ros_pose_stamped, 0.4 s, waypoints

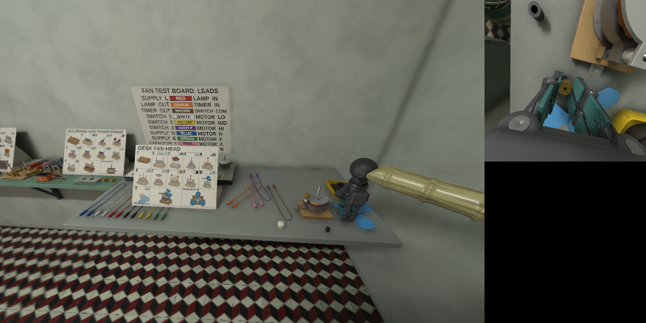R 666 -447 30, 0 0 -100, 99 -10 0, 22. Base. Camera 142 0 560, 89 1 -46, 1 -100 0
pose: {position: {x: 0.6664, y: -0.4467, z: 0.0300}, orientation: {x: 0.742, y: 0.671, z: 0.000, w: 0.001}}
gripper: {position: 0.0224}
base: {forward: 0.0000, left: 0.0000, turn_left: 0.000}

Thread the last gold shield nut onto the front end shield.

pose: {position: {x: 0.6658, y: -0.4470, z: 0.0474}, orientation: {x: 0.742, y: 0.670, z: 0.000, w: 0.001}}
gripper: {position: 0.0138}
base: {forward: -0.0001, left: 0.0000, turn_left: 0.000}
